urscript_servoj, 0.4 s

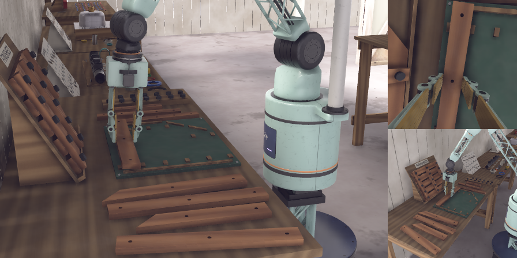R joints -19 34 114 -6 28 115, 711 219 53, 9 -2 -100, -100 0 -9, 51. Torso joints 18. Base. Camera 857 1799 613, -22 -92 -33, -97 23 -1
servoj([-0.3353, 0.5874, 1.9856, -0.1081, 0.4934, 2.0010])
rq_move(181)
set_torso([0.018])
set_base([0.000, 0.000, 0.0000])

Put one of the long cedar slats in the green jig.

servoj([-0.3364, 0.5921, 1.9906, -0.0970, 0.4765, 1.9849])
rq_move(195)
set_base([0.000, 0.000, 0.0001])
